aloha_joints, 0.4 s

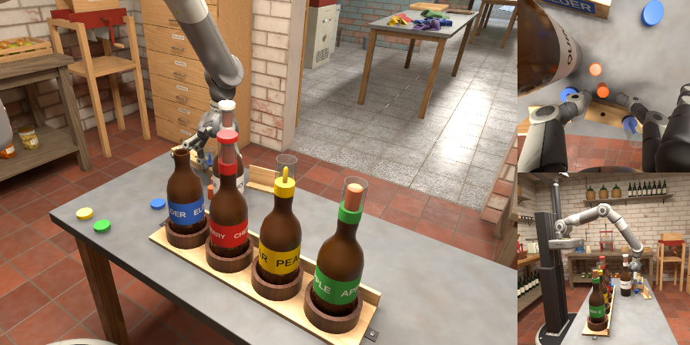R joints 8 68 7 78 -21 50 -113, 648 -26 63, -14 3 -99, -20 98 6, 42, tips 0 -33 176, 30 125 157, 0 32 178, -30 125 156. Torso joints 876. Camera -15 -685 612, 68 51 -52, 61 -79 3
[0.132, 1.190, 0.119, 1.355, -0.368, 0.875, -1.980, 0.27, 0.000, -0.033, 0.176, 0.030, 0.125, 0.157, 0.000, 0.032, 0.178, -0.030, 0.125, 0.156, 0.876]

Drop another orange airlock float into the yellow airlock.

[0.132, 1.240, 0.118, 1.322, -0.369, 0.854, -1.974, 0.12, 0.000, -0.021, 0.176, 0.030, 0.125, 0.157, 0.000, 0.020, 0.178, -0.030, 0.124, 0.157, 0.876]
